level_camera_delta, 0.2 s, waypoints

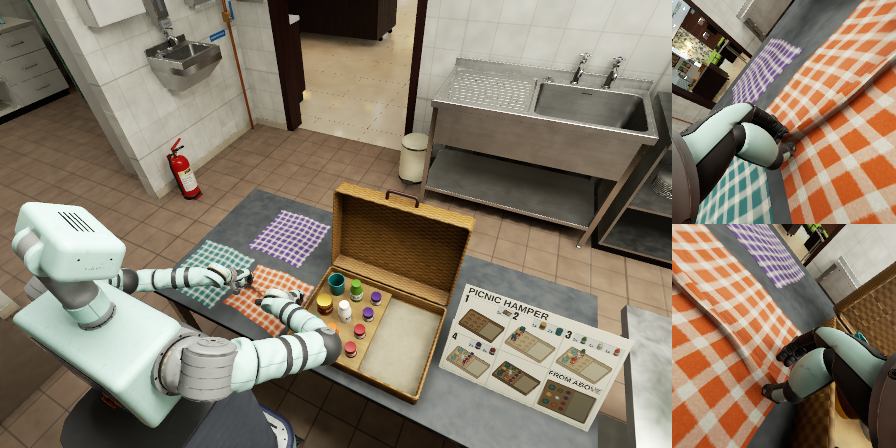R -205 1132 725, 0 100 0, 46 0 89, 36, tips 13 13 104, 18 60 105, 3 63 105. L -399 1134 827, 1 100 0, -46 0 -89, 0, tips 14 -37 100, 18 -49 103, 3 -49 103. Base. Camera 1944, -3 70 71, 100 5 0

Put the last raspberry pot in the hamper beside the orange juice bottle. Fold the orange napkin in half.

R500502500500500500492t500505500i500495500m500496500 L500500500t500493498i500507498m500503500 B500500500
